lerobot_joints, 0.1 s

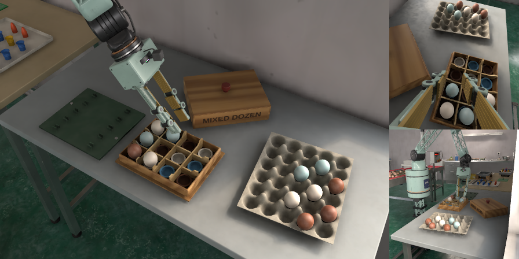R joints 20 49 106 -78 30 -46, 768 -448 98, 8 -56 -83, -99 -14 0, 45. Torso joints 230. Base. Camera 128 -903 876, 59 36 -72, 53 -85 1
{"j1.pos": 20.1, "j2.pos": 49.4, "j3.pos": 106.2, "j4.pos": -78.4, "j5.pos": 30.3, "j6.pos": -46.2, "grip.pos": 26, "t1.pos": 229.7, "forward.pos": 0.0, "left.pos": 0.0, "turn_left.pos": 0.0}

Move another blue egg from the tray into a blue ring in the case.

{"j1.pos": 23.3, "j2.pos": 49.7, "j3.pos": 102.2, "j4.pos": -74.2, "j5.pos": 29.8, "j6.pos": -54.3, "grip.pos": 29, "t1.pos": 229.6, "forward.pos": 0.0, "left.pos": 0.0, "turn_left.pos": 0.0}
